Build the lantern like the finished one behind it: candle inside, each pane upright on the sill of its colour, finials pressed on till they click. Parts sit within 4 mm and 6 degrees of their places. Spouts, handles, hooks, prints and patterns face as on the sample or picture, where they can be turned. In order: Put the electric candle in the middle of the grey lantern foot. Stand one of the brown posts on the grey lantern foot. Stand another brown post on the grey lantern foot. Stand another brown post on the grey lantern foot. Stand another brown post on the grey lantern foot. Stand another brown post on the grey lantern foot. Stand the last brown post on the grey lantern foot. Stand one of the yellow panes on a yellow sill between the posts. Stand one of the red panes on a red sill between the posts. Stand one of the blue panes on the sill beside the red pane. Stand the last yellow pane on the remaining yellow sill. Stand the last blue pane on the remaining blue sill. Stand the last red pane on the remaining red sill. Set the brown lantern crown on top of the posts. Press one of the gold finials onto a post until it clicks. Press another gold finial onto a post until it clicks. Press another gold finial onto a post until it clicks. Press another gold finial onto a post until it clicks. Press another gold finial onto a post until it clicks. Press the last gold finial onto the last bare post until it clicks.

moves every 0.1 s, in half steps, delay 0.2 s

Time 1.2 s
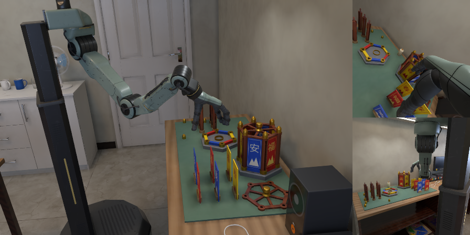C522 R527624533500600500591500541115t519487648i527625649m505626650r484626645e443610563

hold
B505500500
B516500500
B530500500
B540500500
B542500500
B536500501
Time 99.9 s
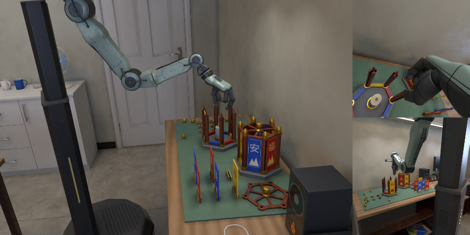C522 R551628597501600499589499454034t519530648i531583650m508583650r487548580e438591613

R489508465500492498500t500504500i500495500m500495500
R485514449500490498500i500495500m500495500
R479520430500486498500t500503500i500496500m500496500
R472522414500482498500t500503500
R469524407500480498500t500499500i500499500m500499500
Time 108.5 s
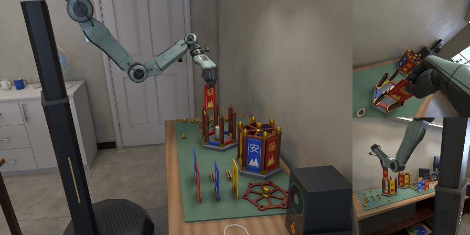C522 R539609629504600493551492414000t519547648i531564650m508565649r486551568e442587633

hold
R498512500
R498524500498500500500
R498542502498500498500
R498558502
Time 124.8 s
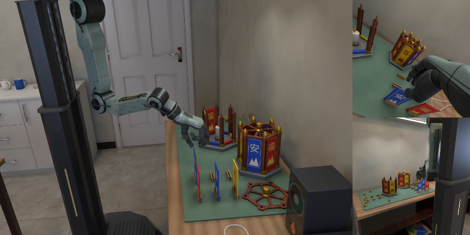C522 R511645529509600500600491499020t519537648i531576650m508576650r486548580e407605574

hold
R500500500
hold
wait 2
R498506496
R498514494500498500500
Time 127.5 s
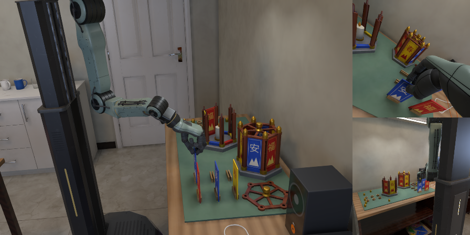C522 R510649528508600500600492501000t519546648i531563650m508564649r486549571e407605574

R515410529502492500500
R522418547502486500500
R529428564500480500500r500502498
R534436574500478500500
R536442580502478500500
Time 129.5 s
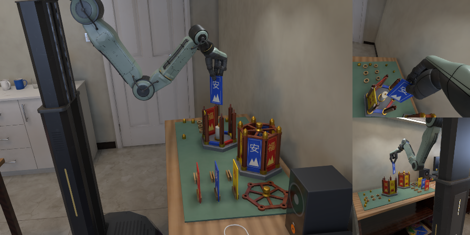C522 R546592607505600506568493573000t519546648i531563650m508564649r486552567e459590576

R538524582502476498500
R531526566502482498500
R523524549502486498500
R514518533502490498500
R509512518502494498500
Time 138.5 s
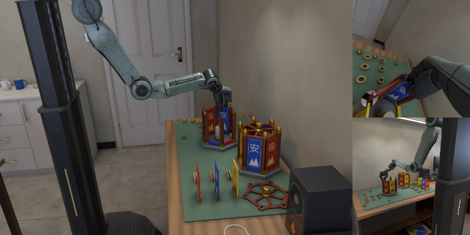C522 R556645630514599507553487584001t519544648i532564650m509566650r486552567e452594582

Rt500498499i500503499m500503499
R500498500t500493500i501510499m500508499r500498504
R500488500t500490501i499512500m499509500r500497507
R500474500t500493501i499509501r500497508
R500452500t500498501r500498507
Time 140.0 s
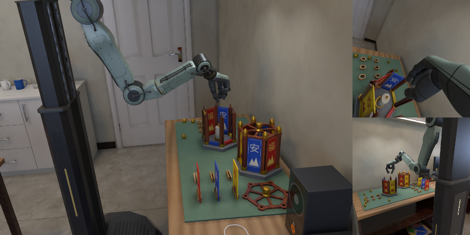C522 R548623606514599505568487573020t519536649i531576650m508576650r486548579e442599575

R489524397500522504500
R497522398500522504500
R501522396500524502500
R503522396500524502500
R505522398500522504500
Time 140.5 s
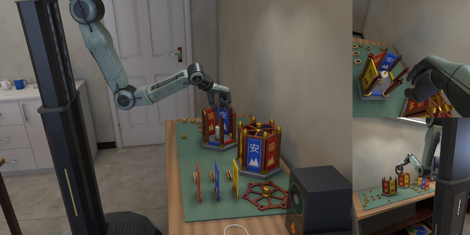C522 R545629577513599504582487556020t519536649i531576650m508576650r486548579e435601569

R505522398500522502500
R505522396500522502500
R505522396498522502500
R507520398498522502500
R505520398500522502500
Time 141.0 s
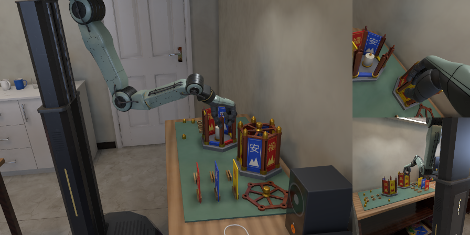C522 R547636549511599503592489538020t519536649i531576650m508576650r486548579e436600562

R505520398500522502500
R505522398500524502500
R505522398500522502500
R505520400498522502500
R505518406498522502500
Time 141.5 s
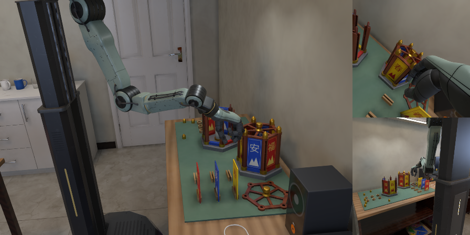C522 R548642521509600502598491517020t519536649i531576650m508576650r486548579e441597553

R504516420498518502500
R505510438500514500500
R502506460500510500500
R501504478
R501502490498502500500
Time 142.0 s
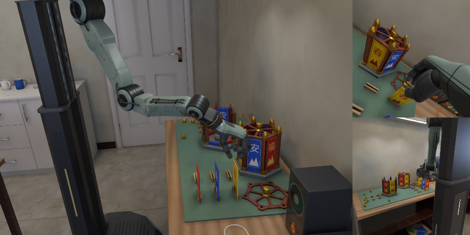C522 R549645501508600501600492502020t519536649i531576650m508576650r486548579e445593546

hold
hold
hold
hold
hold
hold
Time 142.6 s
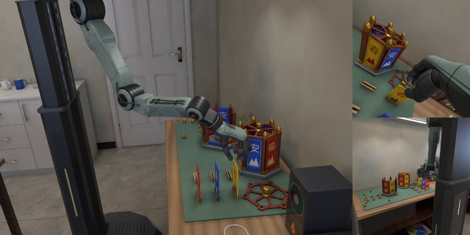C522 R549646499508600500600492501020t519536649i531576650m508576650r486548579e446593545

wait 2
R500506496
R500514494
R500524494500498500500
R500534496t500503500i500497500m500498500
R498532498t500506500i500494500m500495500
R498524500i500493500
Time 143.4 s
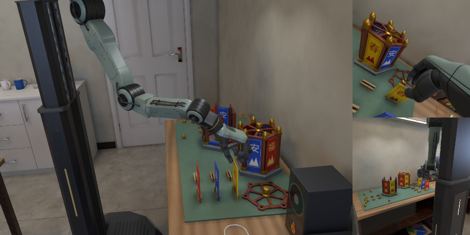C522 R549650498508600500600492502020t519536649i531576650m508576650r486548579e446592544

R500514500t500505500i500493500m500495500
R500506500t500505500i500493500m500495500
Rt500505500i499493500m500495500
Rt500505500m500495500
Rt500501500i499497499m500495500
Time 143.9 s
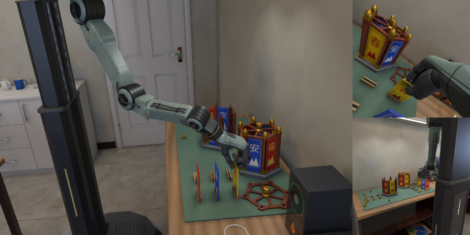C522 R549655498508600500600492502004t520544649i531566651m508569650r486548579e446592544

Rt500506498i499495498m500498499
Rt501515495i498491497m500495497r500500498
Rt503525490i497487495m499492495r500500496
Rt503527489i497485494m499490494
Rm499489494r500500496
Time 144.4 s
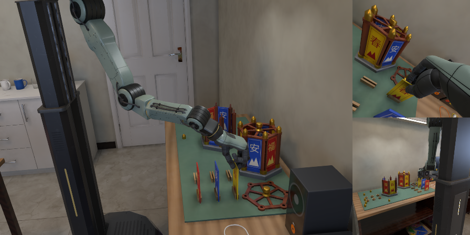C522 R549655498508600500600492502000t519546649i531563651m508565650r486549578e446592544

Rr500500497
R500490500m499490495r500500497
R500476502r500501497
R500454502
R500434504r500501497
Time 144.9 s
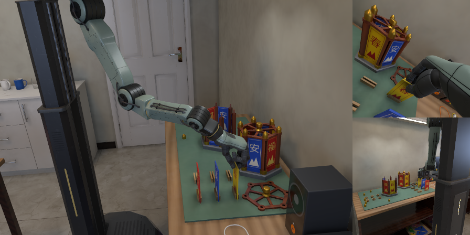C522 R549653498508600500600492502000t520547649i532563651m508565649r486549573e446592544

R501418518
R500412536r500501497
R499420556
R498430572500500500500
R498440584t504526489r500501499
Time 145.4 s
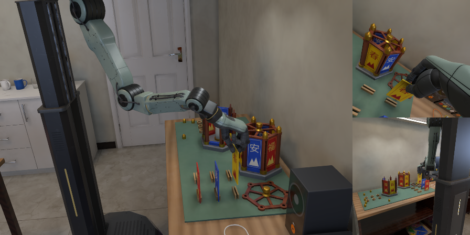C522 R549633504508600500600492502000t519547649i532562650m508565649r486550569e445594548

R499444590
R499448592
R499448590
R499450590
R501450590
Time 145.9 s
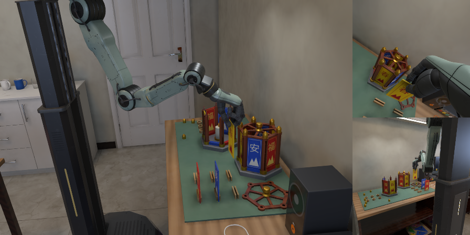C522 R549617527509600499600491502000t519547649i532562650m508565649r486551567e443597557

R503454592
R507458594502500500500
R511464597
R515468597
R517474599
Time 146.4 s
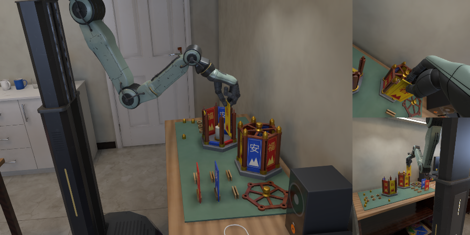C522 R550605552509600500600491502000t519547649i532562650m508565649r486551567e445597565

R521480599502500500500
R525488599
R529492600
R531496598i495485494
R531498598
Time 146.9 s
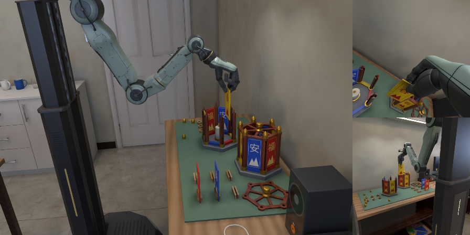C522 R555599580508600500600492501000t519547649i532562650m508565649r486551567e452594575

R531500598
R531500598
R526500585
R523498567
R516498545
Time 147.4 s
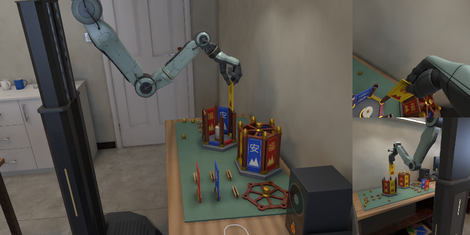C522 R564599607508600500600492501000t519547649i531562651m508565649r486551567e459590586

R509498526
R503500512
hold
hold
hold
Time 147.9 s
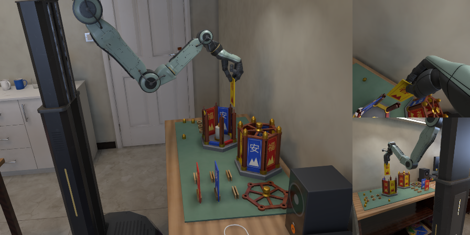C522 R567599616508600501600492501000t519547649i531562651m508565649r486551567e461588590

hold
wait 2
R500500500500504500500
R498504500500506500500
R498512500500506500500
R498518500500506500500
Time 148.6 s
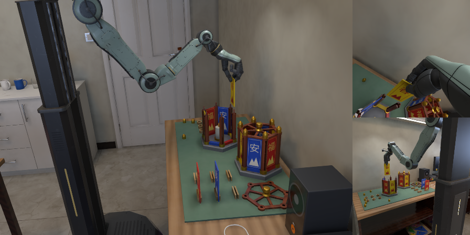C522 R567599616508600501600492499000t519547649i531562651m508565649r486551567e461588590

R498528500500504500500
R498536500
R500534500
R500524500
R500514500
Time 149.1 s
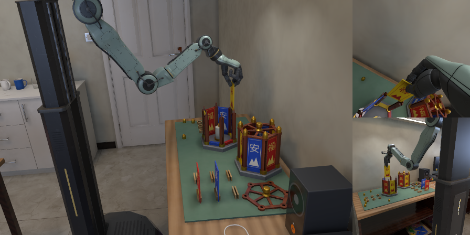C522 R567607616508600500600492496000t519547649i531562651m508565649r486551567e458590589

R498508500
hold
R500500500
hold
hold
R500510500
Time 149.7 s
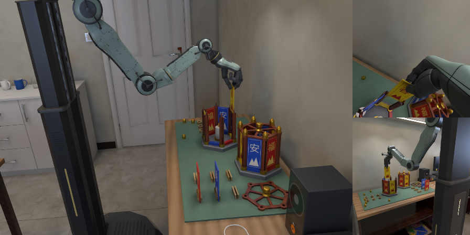C522 R567609616508600500600492496000t519547649i531562651m508565649r486551567e457591589

R500524498
R500544498502500500500
R502558498
R502576498502500500500
R500586498
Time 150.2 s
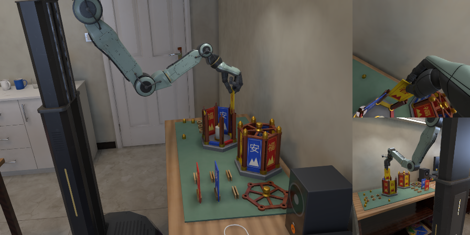C522 R567618615508600501600492496000t519547649i531562651m508565649r486551567e454592588

R498590498
R500584500
R500568500
R500548500
R500526500
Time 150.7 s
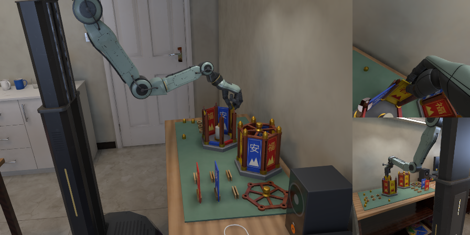C522 R567641615508600502600492496000t519547649i531562651m508565649r486551567e450594587

R500512500
hold
hold
Rt504520492i497488495m500492496
R500498500t501507498i499496499m500497499
Rt500499500i500501500m500501500
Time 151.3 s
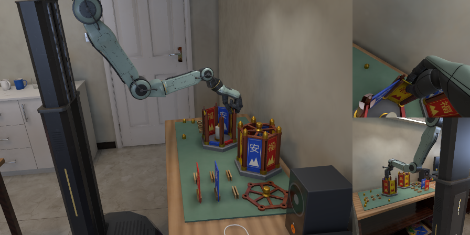C522 R567645615508600502600492496000t519547649i531562651m508565649r486551567e450595587

hold
Ri500501500m500501500
Rt500500499i500501500m500501500
Rt500498500i499503500m500503500
Rt500494500i501512501m500507500r500499503
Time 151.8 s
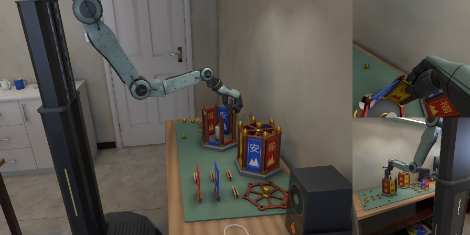C522 R567644615508600502600492496002t519544649i532564651m508567650r486551567e450595587

Rt500491500i499512499m500510500r500499506
R500496500t500493500i500508499m500507500r500499507
R500486500t500497500m500503500r500499507
R500472500r500499506
R500450500r500499505
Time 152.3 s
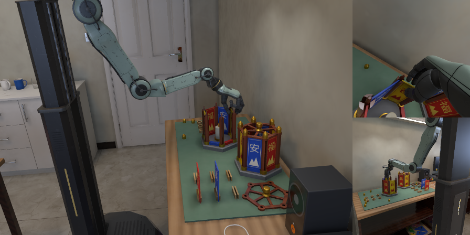C522 R567643615508600502600492496021t519536649i531576650m508576650r486550575e450595587

R498428498r500499503
R496410492500500502500
R493406480
R486418455
R478446431
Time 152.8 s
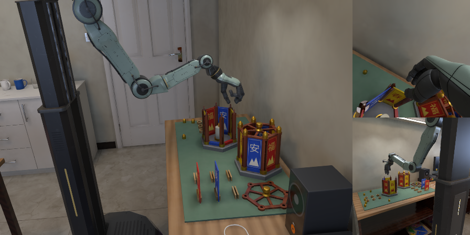C522 R566623613508600502600492496021t519536649i531576650m508576650r486548580e452593587

R473480412
R469506400
R467522398498498502500
R469528402
R469530404
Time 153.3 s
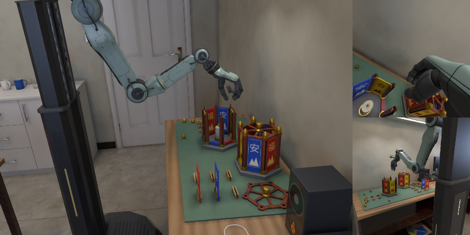C522 R559618590508600502600492497021t519536649i531576650m508576650r486548580e445597578

R467532404
R467530402
R469528400498498500500
R469530400
R469530402
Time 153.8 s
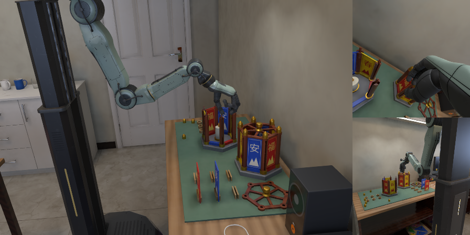C522 R550626563508600501600492498021t519536649i531576650m508576650r486548580e435601570

R469530404
R469528404
R467528402498498500500
R467530402
R469530402
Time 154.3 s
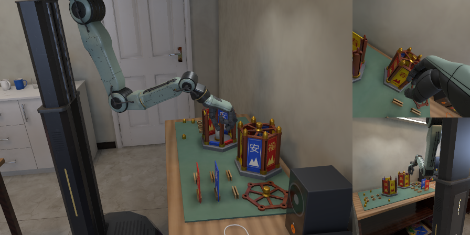C522 R541634536508600501600492499021t519536649i531576650m508576650r486548580e430602564

R469530404
R469528404
R471526406498500502500
R474524417
R479520433498498500500
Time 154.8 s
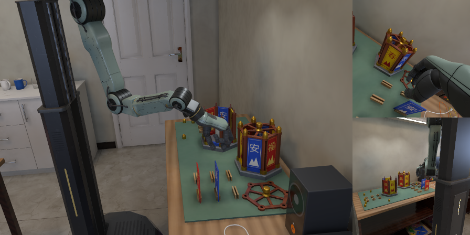C522 R532642509508600501600492500021t519536649i531576650m508576650r486548580e431600556

R484512455
R491506476
R496502492
hold
hold
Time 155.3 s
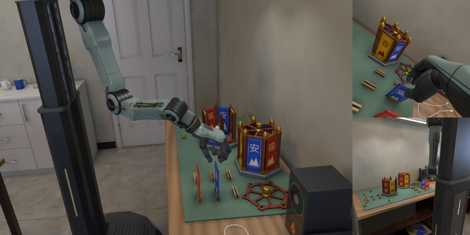C522 R529646498508600500600492501021t519536649i531576650m508576650r486548580e432599551

R500500500
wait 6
R502500502
hold
hold
R504504498
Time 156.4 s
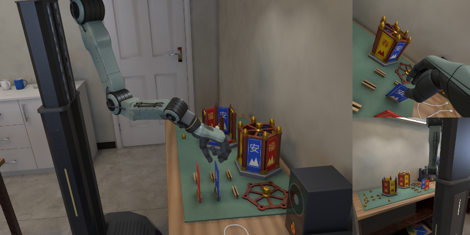C522 R529646498508600500600492500021t519536649i531576650m508576650r486548580e432599551

R506512494
R506524494
R506534496500498500500t500503500i500498500m500499500
R504532498t500506500i500494500m500495500
R500524500
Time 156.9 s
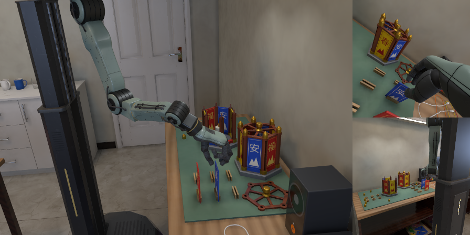C522 R530651497507600500600493501020t519537649i531575650m508576650r486548580e433598550

R498514500t500506500i500494500m500495500
R500508500t500505500i500494500m500495500
Rt500505500i500494500m500495500
Rt500505500i499494500m500495500
Rm500495500
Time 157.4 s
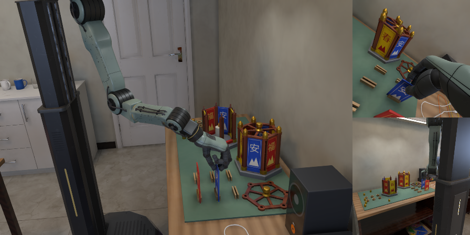C522 R531655497508600500600492501003t519545649i531566650m508568650r486548580e433598550

Rt500500499i499499499m500498500
Rt501511496i499494497m500496498r500500499
Rt502521492i498490496m499493496r500500496
Rt503528489i497487495m499490494
Ri497487495r500500496
